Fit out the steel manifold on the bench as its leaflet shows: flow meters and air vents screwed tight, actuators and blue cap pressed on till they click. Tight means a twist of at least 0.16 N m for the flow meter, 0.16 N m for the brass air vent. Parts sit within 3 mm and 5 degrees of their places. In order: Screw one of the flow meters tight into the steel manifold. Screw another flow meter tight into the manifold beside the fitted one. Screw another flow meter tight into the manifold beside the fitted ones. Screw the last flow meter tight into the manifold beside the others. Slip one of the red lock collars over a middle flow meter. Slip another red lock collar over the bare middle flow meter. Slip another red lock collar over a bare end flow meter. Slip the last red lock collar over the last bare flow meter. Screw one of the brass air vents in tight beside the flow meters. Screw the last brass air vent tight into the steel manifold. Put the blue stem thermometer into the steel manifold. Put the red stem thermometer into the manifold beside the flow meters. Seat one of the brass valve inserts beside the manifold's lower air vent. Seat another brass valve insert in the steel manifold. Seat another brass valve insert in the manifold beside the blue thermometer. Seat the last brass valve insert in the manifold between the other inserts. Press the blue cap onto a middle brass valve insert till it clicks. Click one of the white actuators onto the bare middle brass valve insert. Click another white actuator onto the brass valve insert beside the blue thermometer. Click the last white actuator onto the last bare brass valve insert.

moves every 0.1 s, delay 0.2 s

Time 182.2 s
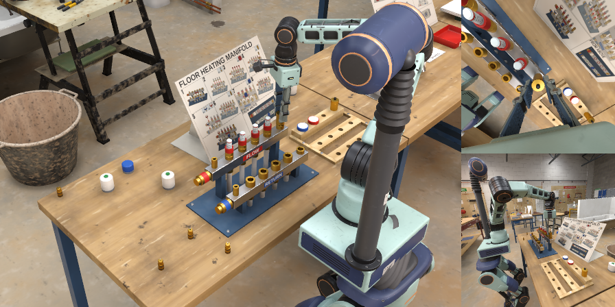C538 R541761638499600500490500599028e622678604

R500500501499559499500e484476483
R500500501499558500500
R500500501499558500500e482478482
R500500501499557499500
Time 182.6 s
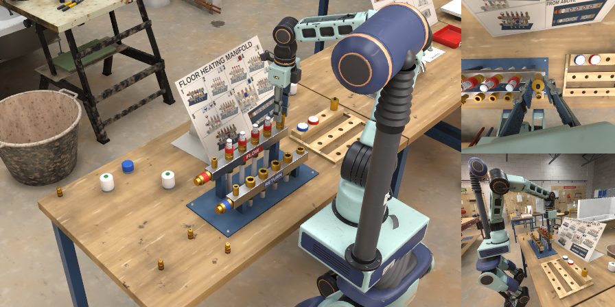C538 R541761638500600499570501572028e615668597

R500500500500558499500e480481482
R500500500500557499500
R500500500500558499500
R500500500500557499500e479487484
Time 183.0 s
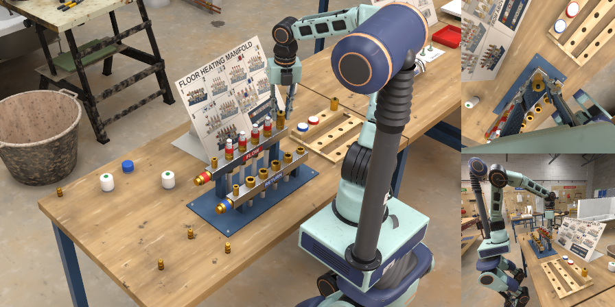C538 R541761638499600499600500491028e606659589

R500499500500558499500
R500499500499557499500e482491489
R499499500499558499500
R500499501499558499500e484494492
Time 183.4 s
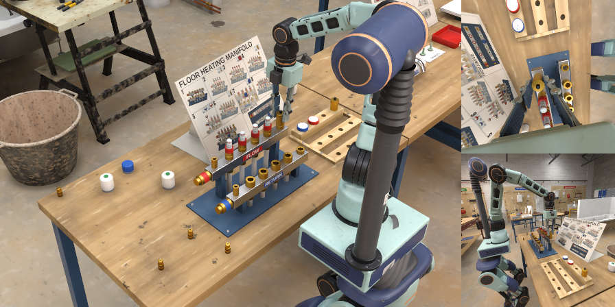C538 R541761638499600499557500418028e598654582

R499499501499558499500
R500500501500551500500
R500500500501540500500e493497493
R500500500500526499500
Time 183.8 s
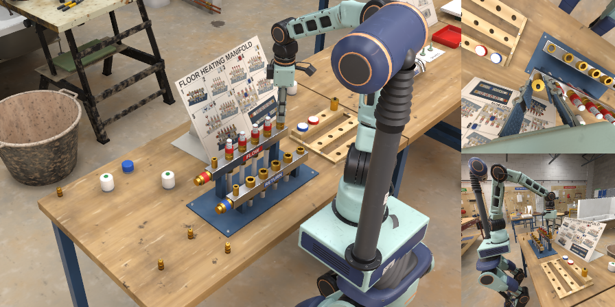C538 R541761638500600498476498403029e591652578

R500500500500512500500
R500500500500504500500
hold
hold
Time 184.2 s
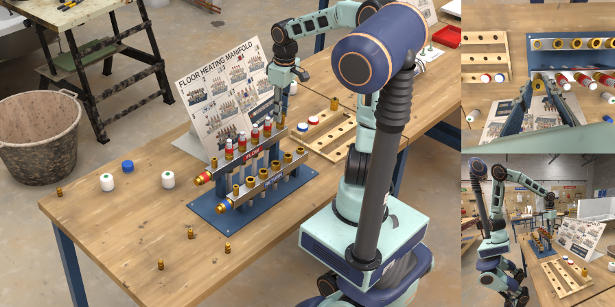C538 R541761638500600499447499415029e591651578

R500500500500501500510
R500500500500501500509
R500500500500500500500
hold
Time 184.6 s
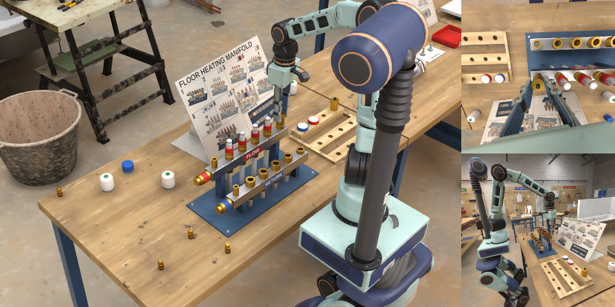C538 R541761638500600499446499416035e590651578

hold
hold
R500492500500498500500
R500482501500494499508
R502473502500486499500
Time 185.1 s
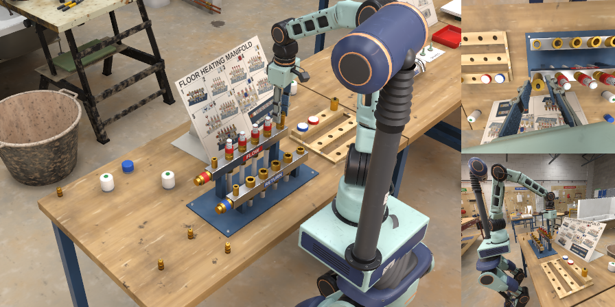C538 R541760638500600499447499415038e590651577

R505469506500478500500
R516475518500472500500e512502503
R526488530499467500500
R534501540499463500500
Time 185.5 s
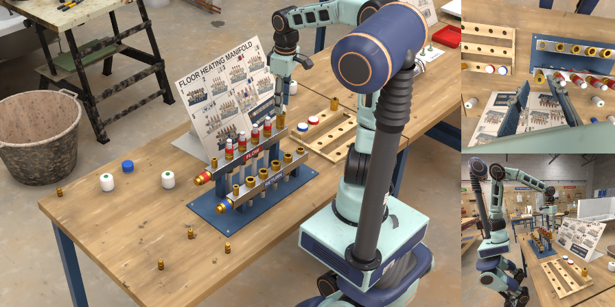C538 R544748642500600500476500403046e592650574

R537510544500460500500
R537516545500458500500e528524536
R538520545500457500500e530529537
R537523544501458500500e527531534
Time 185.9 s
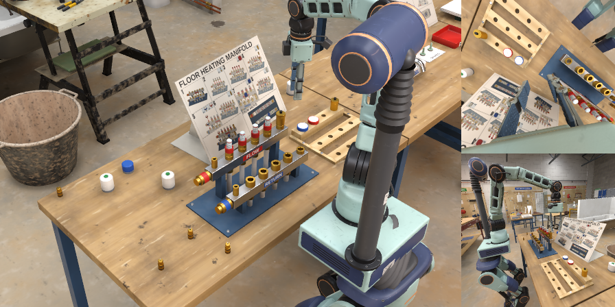C538 R557749658500600499527499404046e603658589

R535524542501459500500e524532531
R535525542501459500500e521535530
R536527542501458500500e519538529
R534528541501458500500e515540528
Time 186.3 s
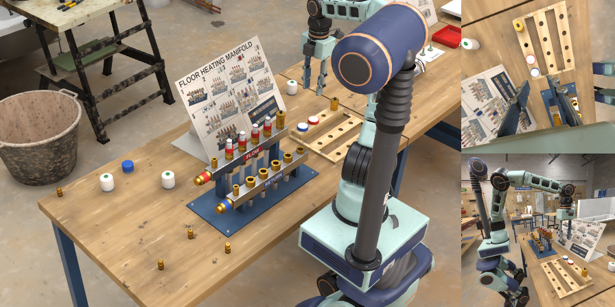C538 R573759677500600498579499439046e614674604

R534529541501458500500e511542527
R530529536501462500500e506539523
R526528531502467499500e503535519
R517523522502478499500
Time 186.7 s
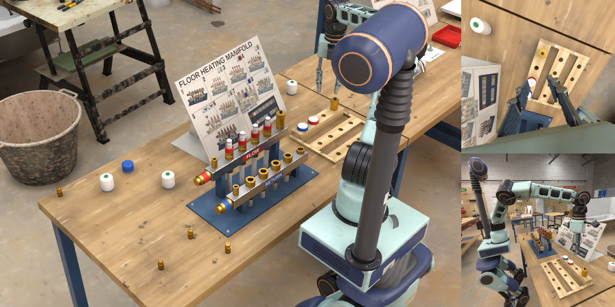C538 R589772695499600498600501497046e619692616

R509517513501489499500
R503508506501496499500
hold
R500499500501500500500
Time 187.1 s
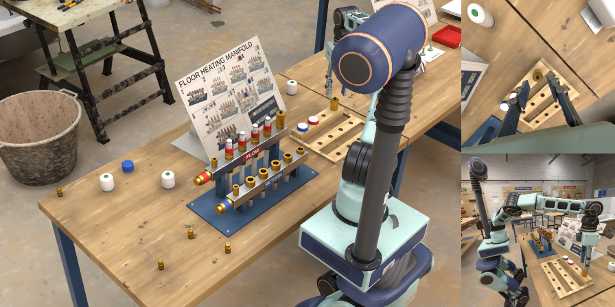C538 R595781703500600498597500525046e618701620

hold
R499500500
R498504501
R498510501501500500500
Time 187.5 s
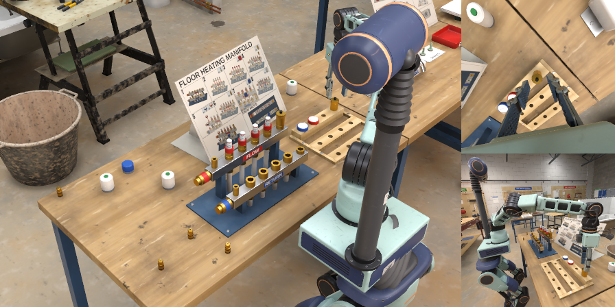C538 R595781703500600499597500525046e619700620

R499516501
R500519500
R499516500
R499511500
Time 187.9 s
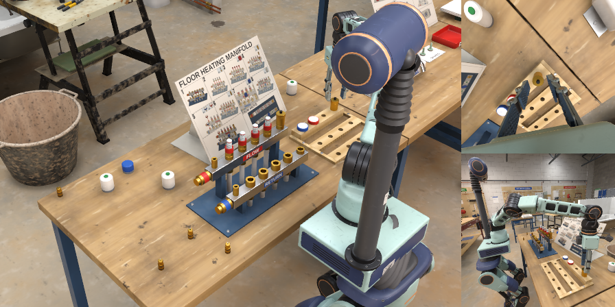C538 R595786703500600500597500525046e619702621

R500505500
hold
hold
R500500500500500500460
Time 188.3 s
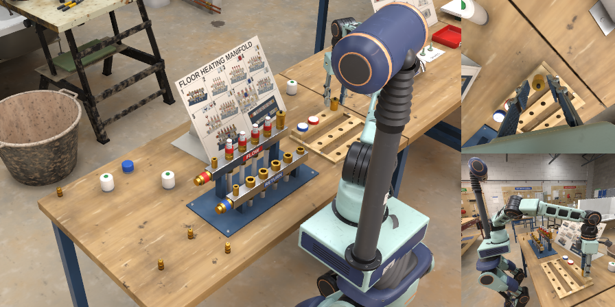C538 R595790703500600500597500525046e619703621

R500500500500500500460
R500500500500500500460
R500500500500500500462
hold
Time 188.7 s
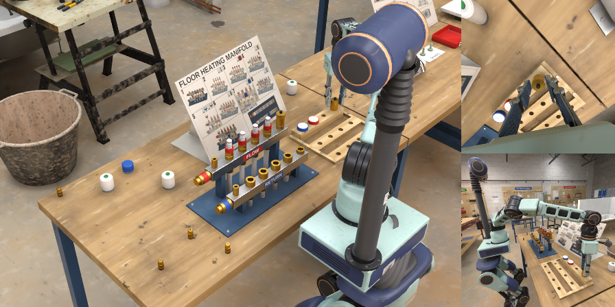C538 R595790703500600500597500525029e619703621

hold
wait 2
R500491500
R499482498500497500500
R495473490500488500500
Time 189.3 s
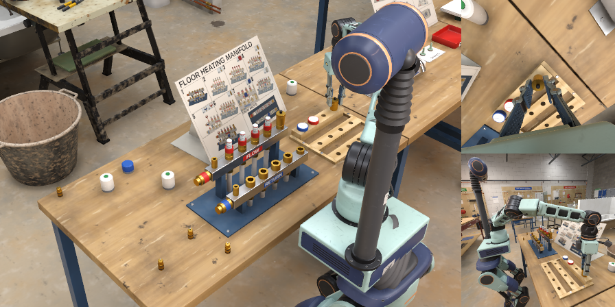C538 R595790703500600500597500525028e619703621

R491469480500476500500e511479486
R488471473500462500500e516480483
R486478470499450500500e517484482
R485484470499446500500e516487484
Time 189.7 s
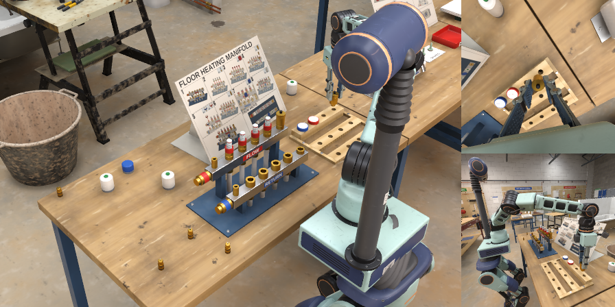C538 R592778698500600501587499550028e624694615

R485487469499445500500e515490485
R485489468499445500500e515493486
R485491468499445500500e515496487
R485491468499444500500e515499489
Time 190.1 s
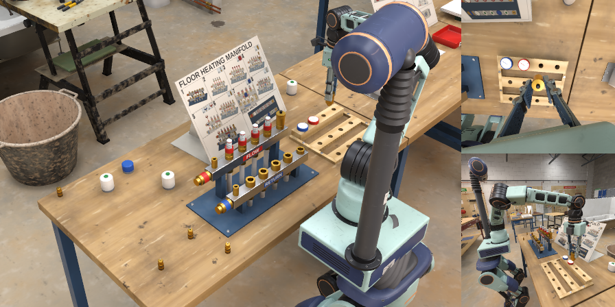C538 R586771684500600501523499597028e630689608

R485492468499445500500e515501490
R484493467499445500500e514503492
R485494467499445500500e513505493
R485495467499445500500e512507495
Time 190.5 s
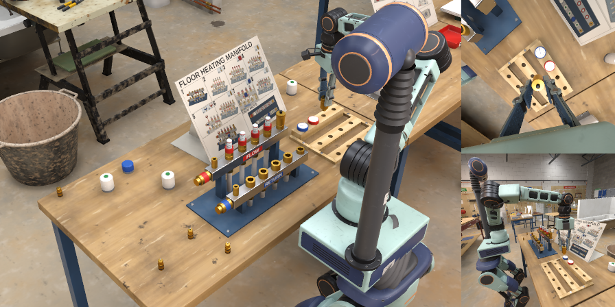C538 R579768670500600501442500582028e637689603

R485495468499445500500e511509497
R484496467499445500500e510511499
R484497467499445500500e509512500
R484498467499445500500e508513502
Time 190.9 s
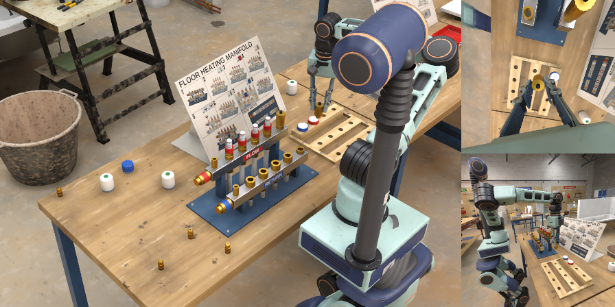C538 R572765655500600500401500511028e642692601

R484498467499445500500e506515505
R484499467499445500500e504517507
R485500467499447500500e502517508
R487501472499459500500e502516508
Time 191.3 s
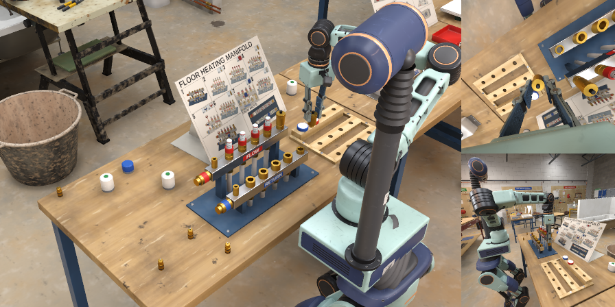C538 R565764641500600500425501434028e645698603

R488502477499472500500e498535519
R489502479499478500500e491565532
R491504481499482500500e485572532
R493507483499489500500
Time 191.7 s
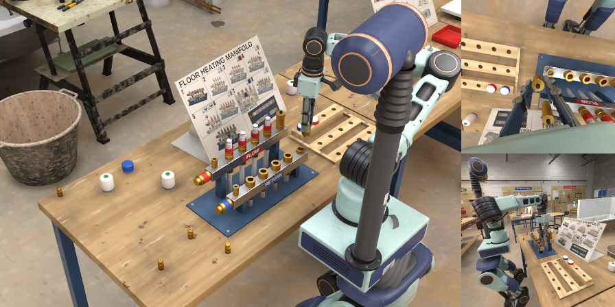C538 R560765629500600500473500404028e643715611

R494508487500494499500
R497504493500498499500
hold
hold
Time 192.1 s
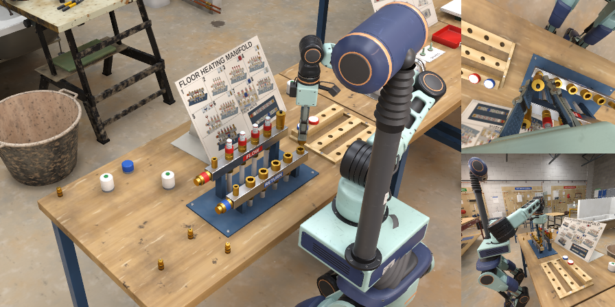C538 R557768622500600501488501401028e640725616

R499504501
R499508502499501501500
R500508501
R500506501
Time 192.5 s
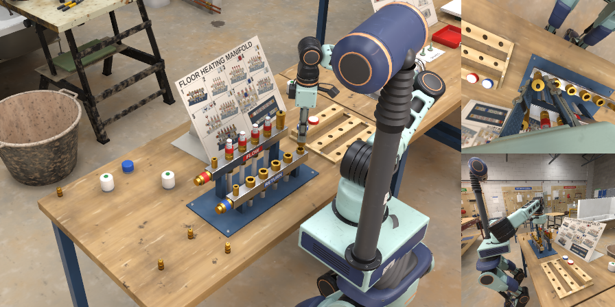C538 R557769622500600500488500401028e640726616

R500506500501500500500
R500506500501502500500
R500504500500512500500e505483494
R500503501499525500500e505475492
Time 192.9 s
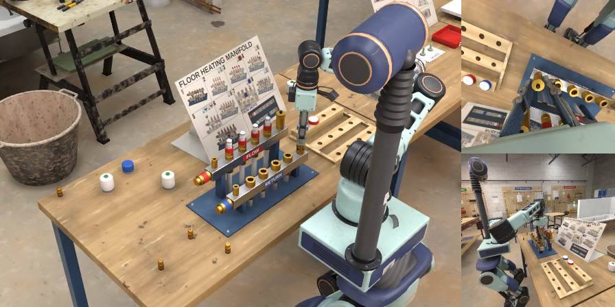C538 R557772623500600500487500401028e641727615

R500503501500540500500
R500503501499552500500
R499503501499557500500e502479493
R499502501499558499500
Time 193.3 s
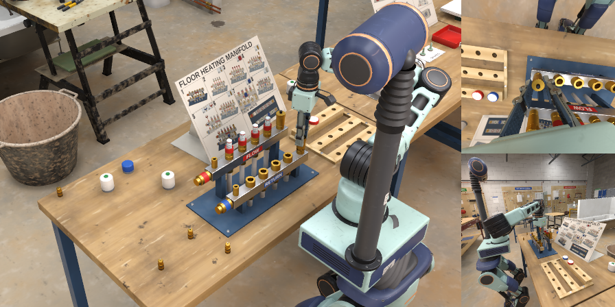C538 R557772622499600500444499417028e643716611

R499502501499559500500e500478492
R499502500499559500500
R499502500499559500500e499476490
R499502500499559500500
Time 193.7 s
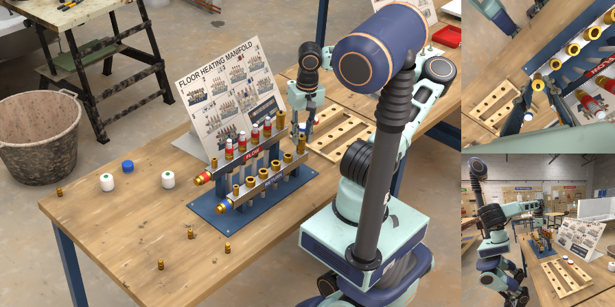C538 R557772622500600500401500489028e643706608

R499502500499559500500e497474489
R499502500499558500500
R499502500499559500500e494473488
R499502501499558500500
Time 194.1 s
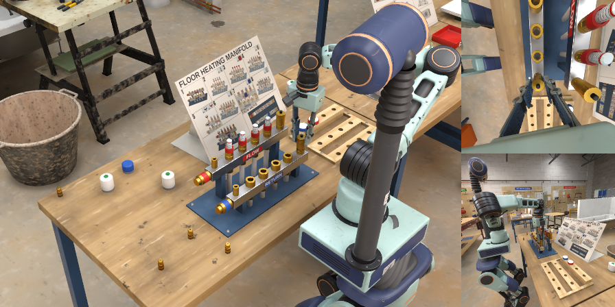C538 R557772622499600500429500570028e642695602

R499502501499558500500e489472486
R499502501499559499500
R499501501499559500500e485471485
R499501501499558500500
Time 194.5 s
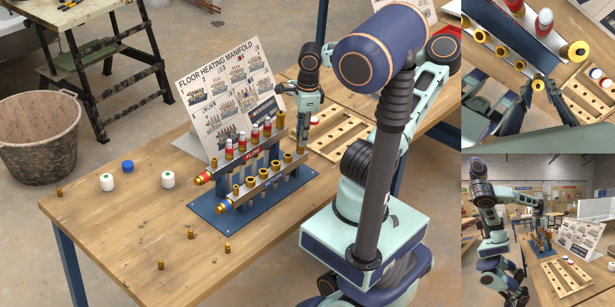C538 R557772622499600500508500600028e638682596

R499501501499559500500e481471483
R499501501499559500500
R499501501499558500500e477472481
R499501501500559500500
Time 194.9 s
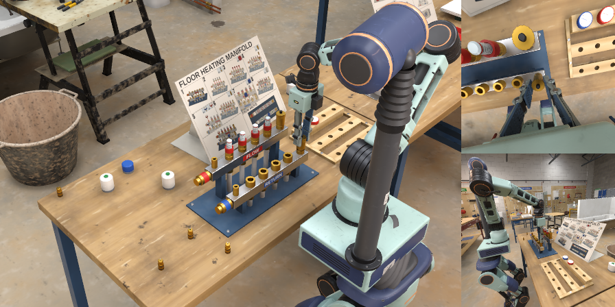C538 R557772622500600500582500558028e631669588

R499501501500559500500e472474479
R499501501500558500500
R499501501500559500500e469478480
R499501501500558500500
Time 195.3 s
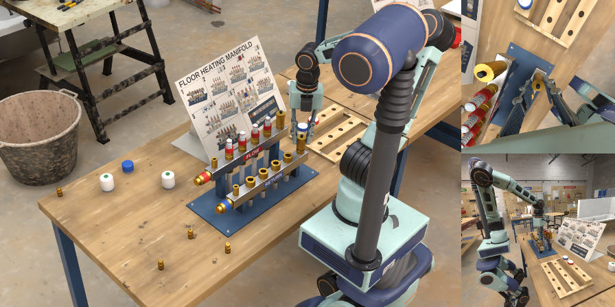C538 R557772622500600499593500463028e619658579

R499501501500558500500e468483482
R499501501500557500500
R499501501500558499500e471490486
R499501501499556499500
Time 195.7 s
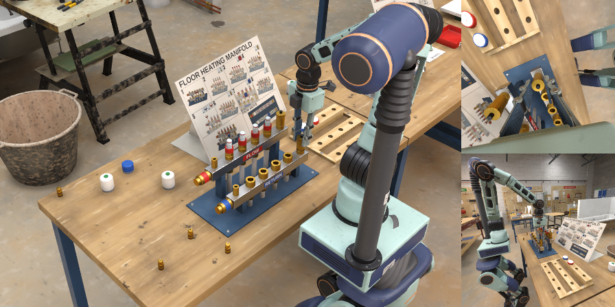C538 R557772622499600499541500409028e606650571

R500500501499546500500
R499500501500533500500
R499500501500518500500e497499500
R499500501500506500500
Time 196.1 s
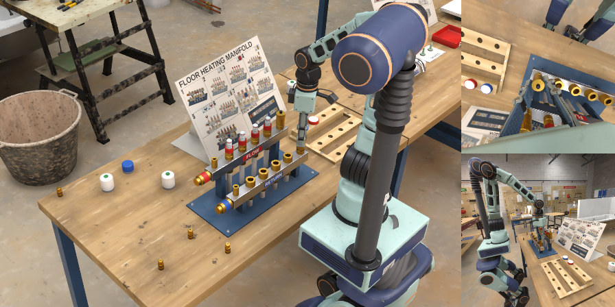C538 R557772622499600500463499407028e597648566

hold
hold
R500500501500500500510
hold
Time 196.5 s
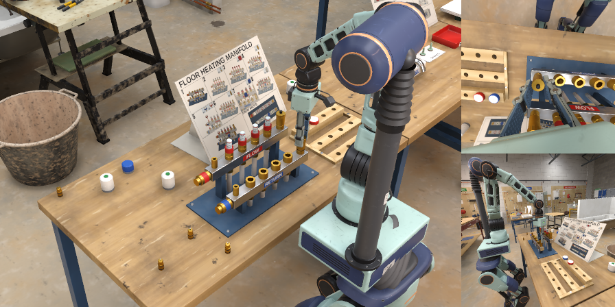C538 R557772622499600500458499409028e598648567

hold
hold
R500501500500497500500
R500500500500487500500
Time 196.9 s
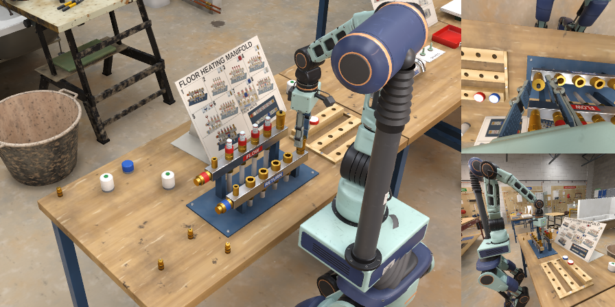C538 R557772623499600500458499409038e598648567

R500500499500475500500
R500500499500460500500e514504507
R500500499500449500500
R500500501500444500500e526510514
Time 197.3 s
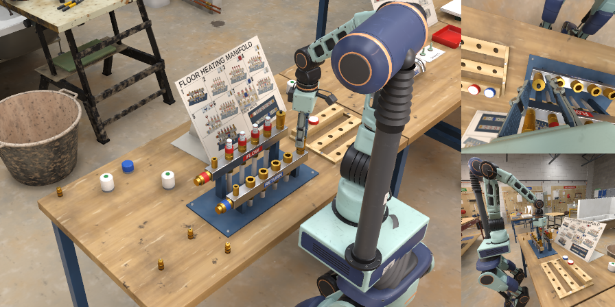C538 R557772622499600499485499401038e601649568

R499500500500442500500
R500500500500442500500e532515518
R500500500501441500500
R500501500501442501500e533521521
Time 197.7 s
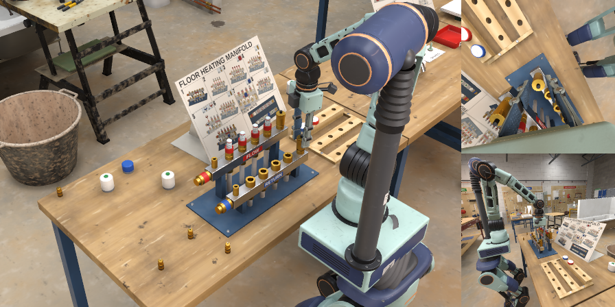C538 R557772622500600499564499423038e613654575

R500501500500443500500
R500500500500442500500e529526523
R500500500500443500500
R500500500500443500500e524529521
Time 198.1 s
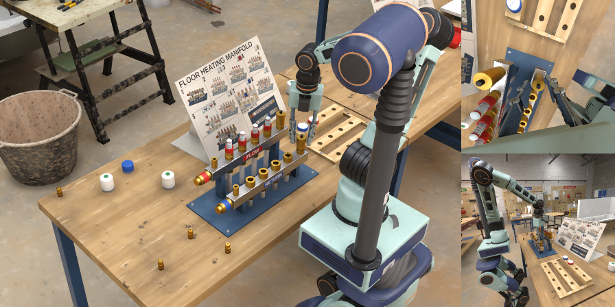C538 R557772622500600499600500502038e626664584

R499500500501442500500
R500501500501443500500e519531520
R500501499500443500500
R500501500500443500500
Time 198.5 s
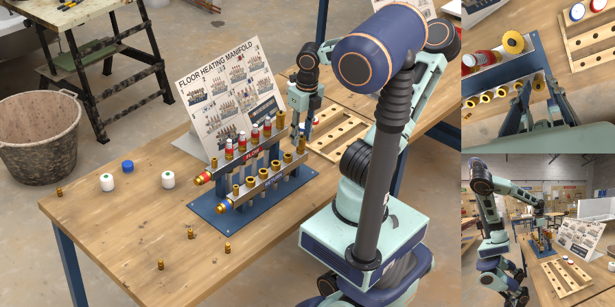C538 R557772623499600500563501578038e636677593

R500500500501443500500e511529516
R500500500501442500500
R500500500500442500500e507530516
R500500500500443500500
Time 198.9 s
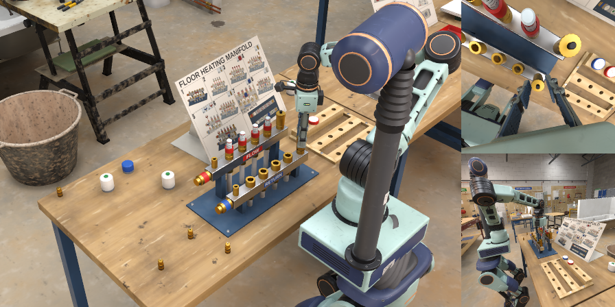C538 R557772622499600499480500598038e641690600

R500501500501442500500e504528514
R500500500501442500500
R500500500501442500500e501526512
R500500500501442500500
